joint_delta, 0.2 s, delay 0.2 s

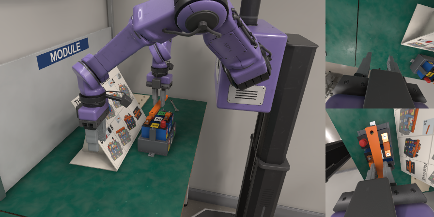R joints 128 13 52 122 -50 -59 22, 345 -26 985, 0 -1 -100, 99 -15 0, 21. L joints 149 43 11 110 -39 -63 43, 467 338 1013, 0 0 -100, -3 -100 0, 46. Torso joints 821. Base. Camera 195 943 1435, 12 -89 -44, -99 -15 3

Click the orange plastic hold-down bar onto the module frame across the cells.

R464469495481454522492479 L500501500500500500499500 B500500500
